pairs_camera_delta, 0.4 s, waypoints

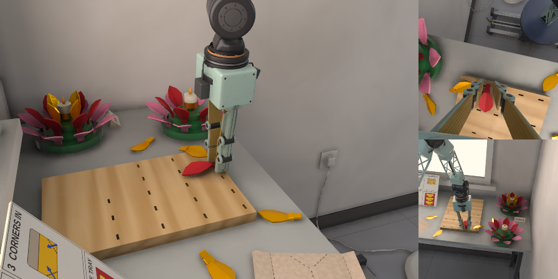R 21 42 907, -5 83 55, 42 52 -74, 31. Base. Camera 506, 0 -89 -46

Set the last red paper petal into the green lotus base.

position x=+0 y=-23 z=-16 rotation rx=+0.8 ry=-2.1 rz=-2.2 grip=+13
